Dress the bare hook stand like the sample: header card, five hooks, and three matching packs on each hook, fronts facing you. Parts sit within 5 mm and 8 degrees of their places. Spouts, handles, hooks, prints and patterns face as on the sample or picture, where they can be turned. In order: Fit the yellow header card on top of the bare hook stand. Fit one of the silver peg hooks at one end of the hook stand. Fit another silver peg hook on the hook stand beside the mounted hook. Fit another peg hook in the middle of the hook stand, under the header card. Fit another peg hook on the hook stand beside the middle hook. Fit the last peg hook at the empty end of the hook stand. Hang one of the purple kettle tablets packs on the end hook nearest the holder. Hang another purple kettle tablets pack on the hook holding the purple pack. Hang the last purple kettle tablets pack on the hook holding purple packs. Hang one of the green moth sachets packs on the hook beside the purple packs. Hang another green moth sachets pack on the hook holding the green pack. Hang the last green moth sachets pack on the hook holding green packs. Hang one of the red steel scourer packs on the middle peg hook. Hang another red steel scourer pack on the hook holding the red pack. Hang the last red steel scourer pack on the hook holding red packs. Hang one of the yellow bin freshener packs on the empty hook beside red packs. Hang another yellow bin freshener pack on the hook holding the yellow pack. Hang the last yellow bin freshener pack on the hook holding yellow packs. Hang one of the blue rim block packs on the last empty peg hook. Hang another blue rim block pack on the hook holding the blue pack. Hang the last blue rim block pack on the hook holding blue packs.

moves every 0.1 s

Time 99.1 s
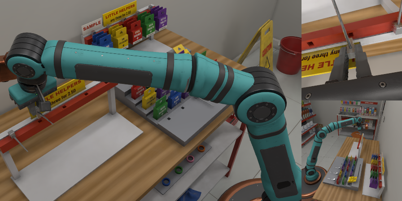C542 R425653405478595521431501427013

R502509500
R501514500500500501500
R501516500
R501514500501500502500
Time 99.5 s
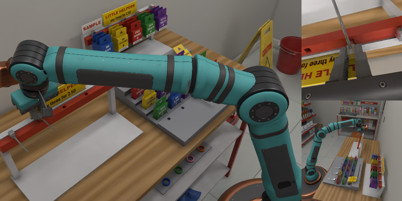C542 R425659405478595521431500427013

R502513500502500502500
R502507500
hold
hold
hold
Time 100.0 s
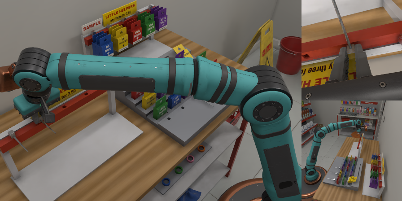C542 R425661405476594523431500427013

R501499501500500500517
hold
hold
hold
R503494499
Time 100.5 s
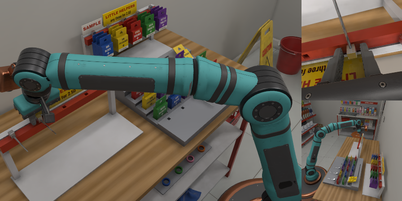C542 R425662405476594523431500427030

R505486497
R510477497
R517470498
R526474503
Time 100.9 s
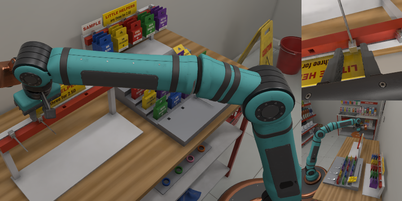C542 R428656404476594523431500427030

R536485511
R545500520
R553510528
R557515532
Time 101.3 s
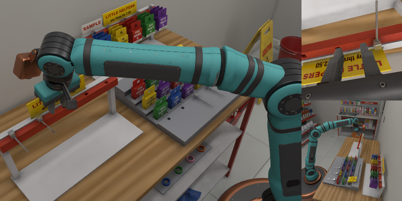C542 R442654410476594523431500427030

R559517533501500501500
R559518533
R559519532
R559519533
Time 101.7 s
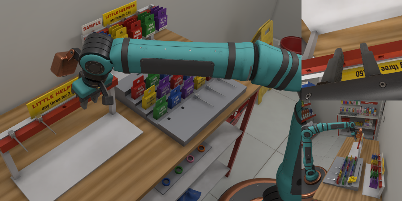C542 R462661422475594523432500427030

R559519533
R559518533
R559518533
R559518533
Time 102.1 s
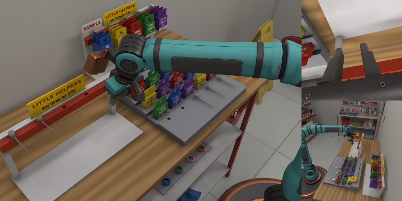C542 R483668434475594523432500427030

R559519533501501500500
R559519532
R559519532
R559518532501500500500
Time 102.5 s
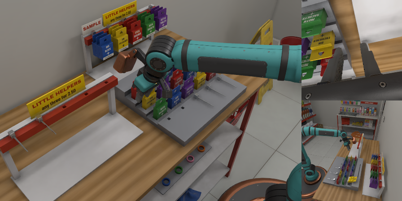C542 R503675446475594524431500427030

R558518533
R558519532
R558519532
R559519532
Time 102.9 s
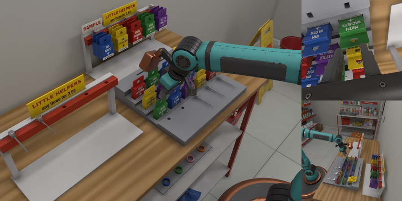C542 R524682458474594524431500427030

R559518533501500500500
R557518532
R555517530
R549516527501501500500
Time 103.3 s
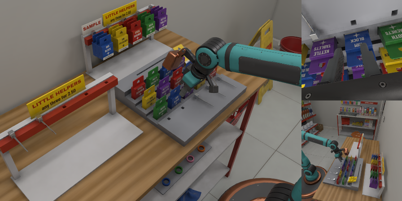C542 R544689470474593524431500427030

R542513523
R533510518
R524506513
R515504508
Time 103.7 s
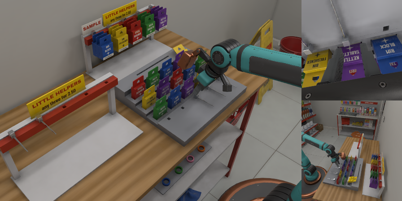C542 R556693477474593525431500428030

hold
hold
hold
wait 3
R500499499
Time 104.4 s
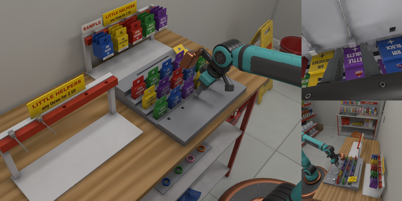C542 R558694478474593525431501428030

hold
hold
hold
R499505501
R497512503
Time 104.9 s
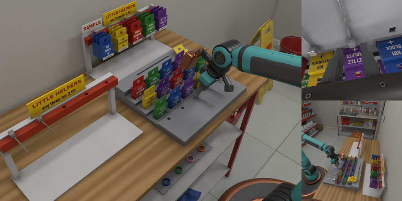C542 R557695478474593525431501428030

R496518505
R495520505
R496518504
R497513503
